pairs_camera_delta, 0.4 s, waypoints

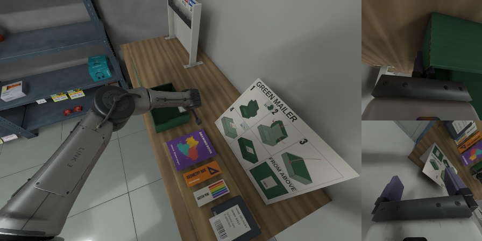R 428 128 120, 0 54 84, -97 -20 13, 94. L 19 -68 778, -17 13 98, -92 32 -21, 3. Base. Head 14 57. Camera 667, 0 -54 -84

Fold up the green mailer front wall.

R: position x=-1 y=+0 z=+0 | L: position x=-9 y=+30 z=-18 rotation rx=-0.5 ry=+9.2 rz=+14.8 grip=+1 | base forward=+0 left=+0 turn_left=+0.0
